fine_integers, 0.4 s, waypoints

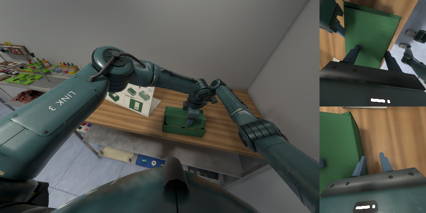R 640 -124 67, 10 57 -81, 99 -9 5, 39. L 500 -105 114, 18 0 -98, -98 5 -18, 72. Base. Head 6 44. Camera 111 9 554, 72 8 -69, 10 -99 0
64009,-12446,6689,-19635,-18274,-6801,3924,50038,-10497,11369,-20695,21742,-1896,7214,0,0,0,1047,7679

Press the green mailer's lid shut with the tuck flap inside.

64043,-12436,6677,-19797,-18154,-6899,3980,49640,-10539,10369,-20837,21889,-1700,7166,0,5,0,1053,7678
